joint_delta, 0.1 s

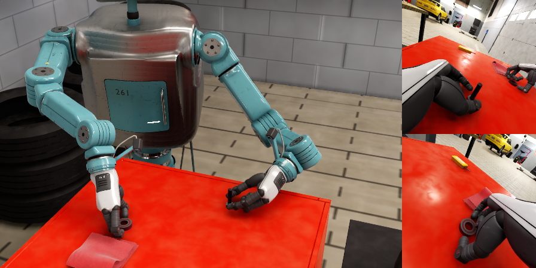R joints 102 -5 -96 45 -109 50 -121, 703 88 837, -3 26 -97, 99 11 0, 29, tips 16 16 107, 16 77 107, 6 44 74. L joints 36 37 9 82 89 -69 16, 607 327 859, 9 -90 -43, -100 -10 0, 14, tips 16 -26 124, 16 -67 125, 6 -43 74. Torso joints 172. Camera 1544 358 1544, -87 -10 -48, -11 99 -1

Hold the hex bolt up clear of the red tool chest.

R498500498501498498502501t500500500i500500500m500501500 L500501500499500500500496t499501500i499499500m500500501
